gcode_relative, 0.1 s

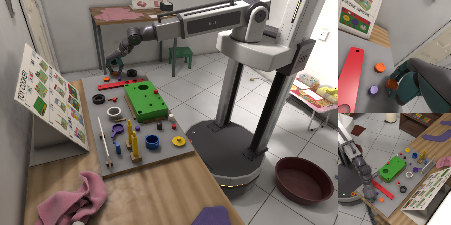R 640 -327 883, 0 0 -100, 66 -75 0, 23, tips 15 28 122, 25 64 123, 6 67 122, -8 29 70, -16 30 61. Base. Camera 1080 712 1473, -49 -62 -61, -81 59 4

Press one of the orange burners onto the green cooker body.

G91 G1 X0.1 Y18.4 Z11.8 A0.0 B0.0 C0.0 S8.2
M100 (ring) 0.0 -0.3 -1.1
